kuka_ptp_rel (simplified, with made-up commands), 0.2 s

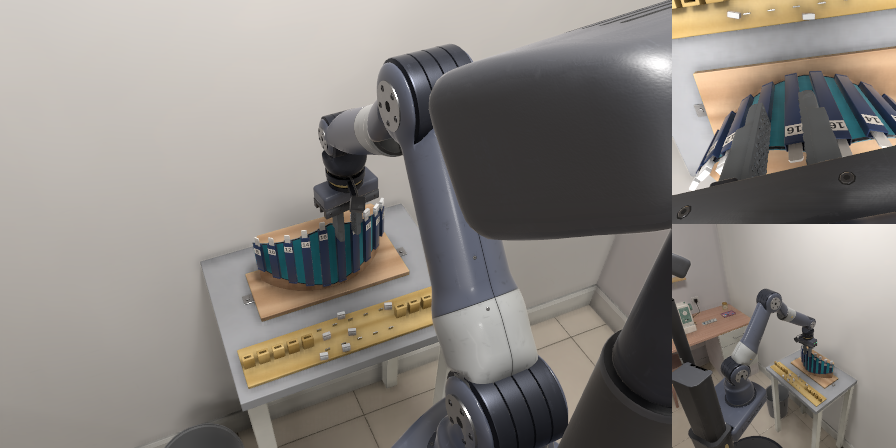R joints 24 43 81 0 57 -8, 506 -196 203, -1 0 -100, 26 96 0, 25. Torso joints 583. Base. Camera -66 370 976, 53 -50 -68, -71 -70 -4

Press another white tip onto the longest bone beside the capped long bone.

PTP_REL {A1 -1.81, A2 2.60, A3 5.02, A4 -0.13, A5 -7.63, A6 5.52}
